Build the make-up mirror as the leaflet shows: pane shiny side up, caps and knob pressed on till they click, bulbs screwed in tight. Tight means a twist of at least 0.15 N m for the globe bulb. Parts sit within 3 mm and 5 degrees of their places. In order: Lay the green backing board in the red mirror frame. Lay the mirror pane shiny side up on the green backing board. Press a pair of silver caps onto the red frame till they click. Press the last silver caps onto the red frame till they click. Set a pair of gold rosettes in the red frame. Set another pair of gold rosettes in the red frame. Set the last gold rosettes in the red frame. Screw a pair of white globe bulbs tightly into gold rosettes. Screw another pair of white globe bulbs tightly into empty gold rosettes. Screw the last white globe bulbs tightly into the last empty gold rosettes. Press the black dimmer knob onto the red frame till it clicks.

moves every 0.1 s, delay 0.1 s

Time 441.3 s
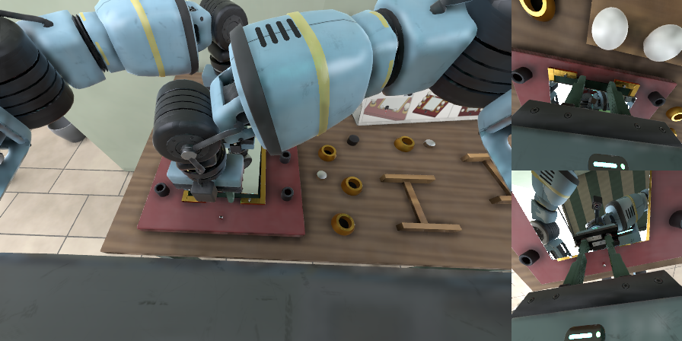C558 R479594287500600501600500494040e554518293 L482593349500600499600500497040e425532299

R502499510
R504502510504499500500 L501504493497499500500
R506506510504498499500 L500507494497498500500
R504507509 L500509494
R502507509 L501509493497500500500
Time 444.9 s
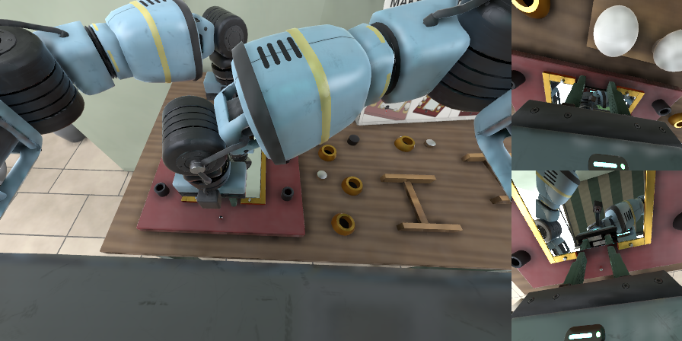C558 R481595286500600504600500497043e555518293 L481596349500600495600500499040e427533299

R540474514499500500500e544482496 L499473502500500500503
R556479520 L493469514504500500500
R562489522498500500500 L486469528509500500500
R565497523 L477478542513500500500e496488498
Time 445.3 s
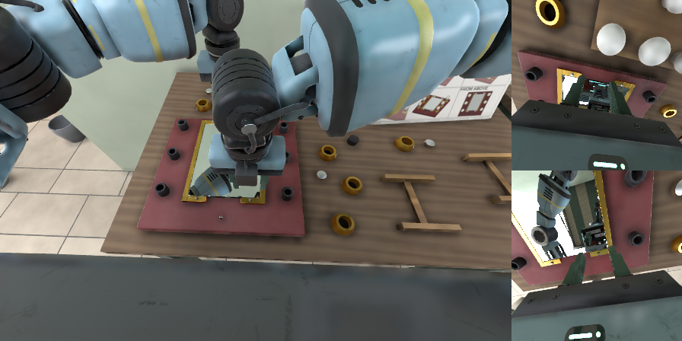C558 R502587294499600502600501497043e578514291 L478584356501600501600499499043e426528299

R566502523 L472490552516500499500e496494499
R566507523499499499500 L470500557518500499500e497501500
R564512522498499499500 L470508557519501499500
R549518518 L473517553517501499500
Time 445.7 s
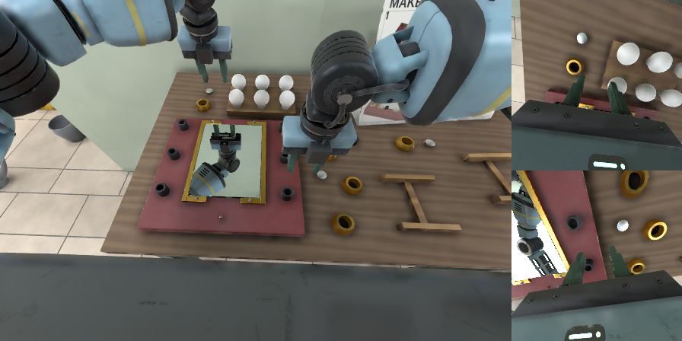C558 R530590304500600500600500498043e603518282 L465582378501597526600499498043e425528299

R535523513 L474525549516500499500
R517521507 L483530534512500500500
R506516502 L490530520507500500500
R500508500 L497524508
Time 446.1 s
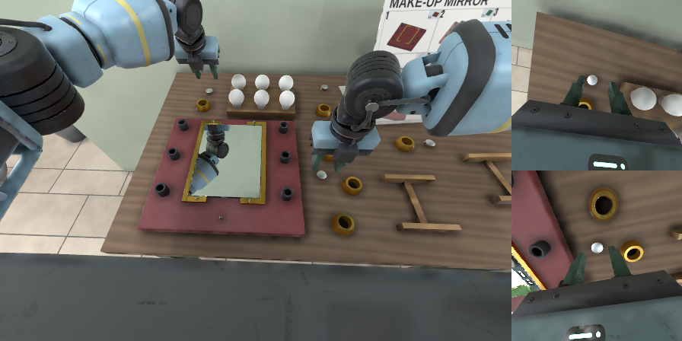C558 R540598308500600500600500498043e609524279 L457594393501591541600499498043e428537300

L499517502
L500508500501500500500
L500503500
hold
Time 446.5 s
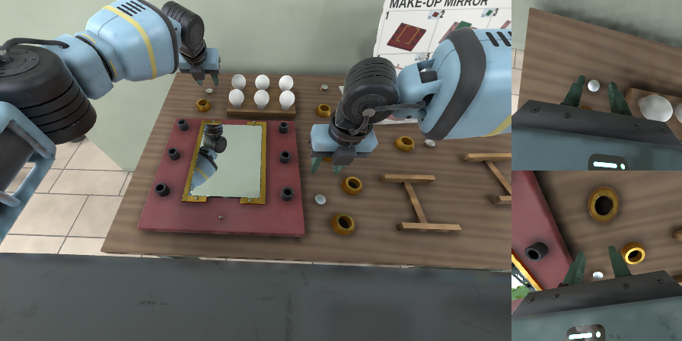C558 R540599308500600500600500498043e609524279 L456598394501590543600499498043e428540300

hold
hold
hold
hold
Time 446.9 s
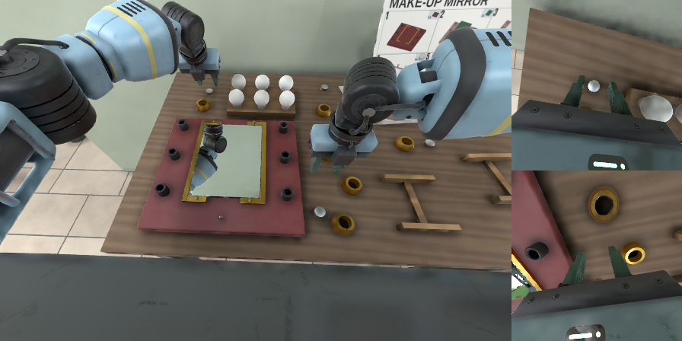C558 R539599308500600500600500498043e609524279 L457598394501590543600499498043e428540300

R499497496500494500500
R498493490500486500500e501495498
R496491483500475500500e501491497
R495492476500466500500
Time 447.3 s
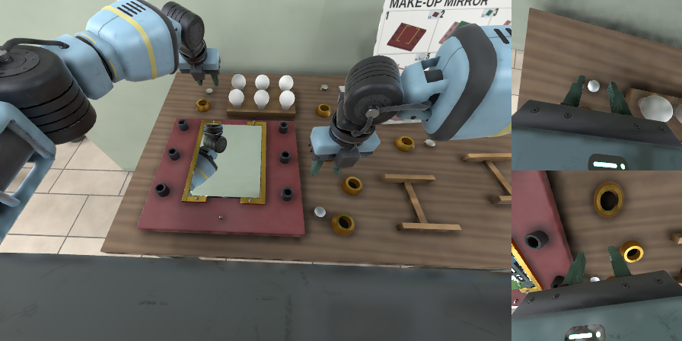C558 R539596303500600500598500519043e610521279 L457598394501590543600499498043e428540300

R494494473500461500500
R494496473499461500500 L500500500
R495501478499468500500
R496505483500476500500
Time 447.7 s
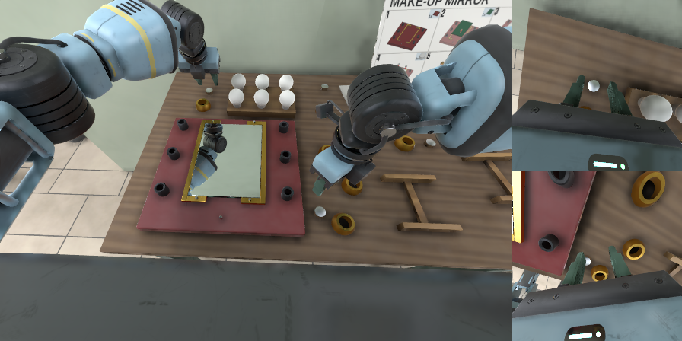C558 R536594292500600500574500567043e611521278 L457598394501590543600499498043e428540300

R498509491500487500500
R499511497e499502502
R500508500
R500503500
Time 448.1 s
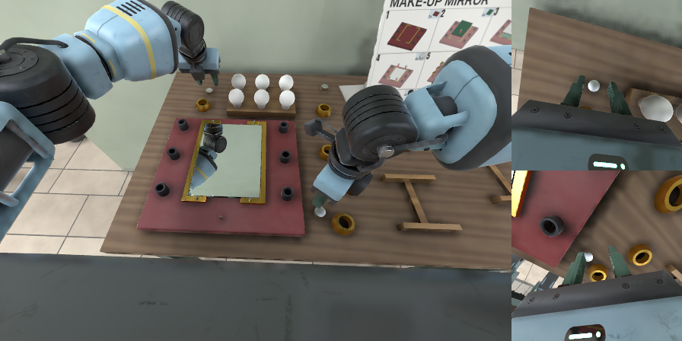C558 R536598290500600500566500575043e610523279 L457598394501590543600499498043e428540300

hold
hold
hold
R499495496500497500500
R498492491500493500500
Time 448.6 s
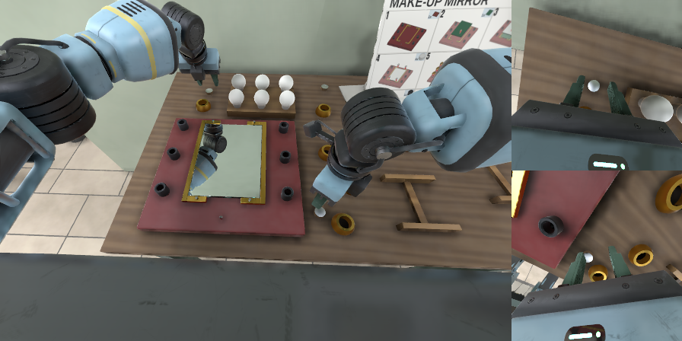C558 R536598289500600500565500576043e610522279 L457598394501590543600499498043e428540300

R497492484500489500500
R496496481500487500500
R497504487500491500500
R499510495
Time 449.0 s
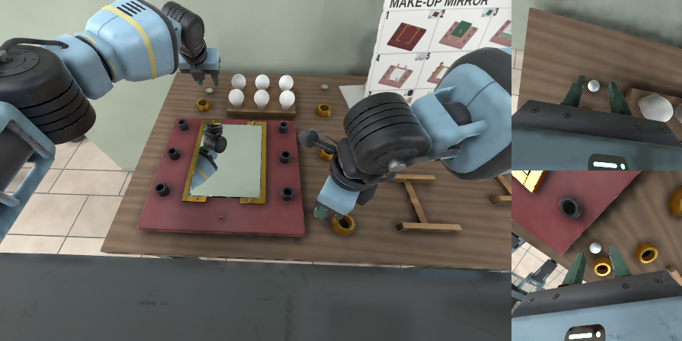C558 R534597283500600500552500585043e610522279 L457598394501590543600499498043e428540300

R500508500
hold
hold
R500500499
hold
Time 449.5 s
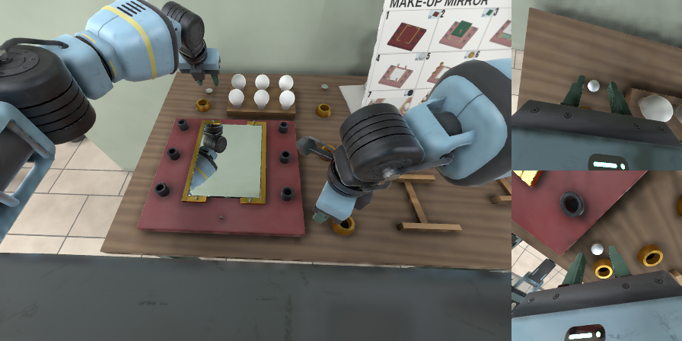C558 R534599283500600500552500586043e609523279 L457598394501590543600499498043e428540300

hold
hold
R500508500 L499508500
R501516501500500500493 L497516499500500500493
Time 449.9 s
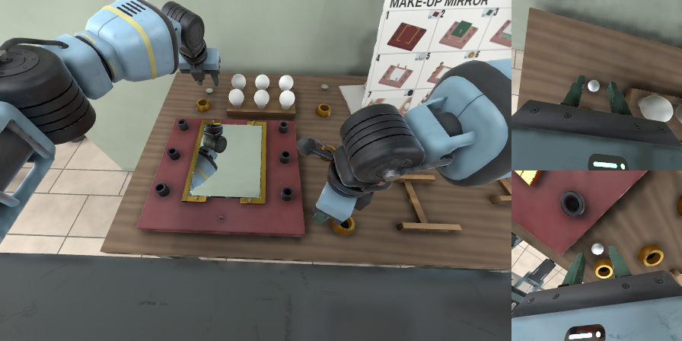C558 R534600283500600500552500586043e609524280 L456599394501590543600499498043e428540300

R501517501 L498517499
R500513500e497504503 L499512500
R500507499 L500506500
R500502500 L500502500
